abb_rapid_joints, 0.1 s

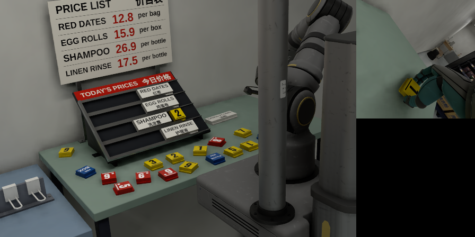R joints 83 43 54 117 79 -50 -67, 391 -308 27, 1 -1 -100, 24 -97 1, 35, tips 13 16 104, 17 63 105, 3 63 105. Torso joints 512. Base. Camera -640 706 574, 81 -48 -34, -53 -84 -7
MoveAbsJ [83.1,43.1,54.5,117.2,79.2,-50.1,-67.2], vmax, fine, tool0;
g_MoveTo 35.2;
Set_thumb [12.7,15.6,104.2];
Set_index [17.3,63.3,105.3];
Set_middle [3.3,63.5,104.9];
Set_torso [512.4];
Set_base [0.0,0.0,0.0];

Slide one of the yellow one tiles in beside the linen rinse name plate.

MoveAbsJ [91.8,36.9,60.5,124.1,74.3,-37.4,-73.8], vmax, fine, tool0;
g_MoveTo 20.2;
Set_thumb [13.6,29.7,101.2];
Set_index [17.4,52.2,103.4];
Set_middle [3.4,56.4,103.6];
Set_torso [511.4];
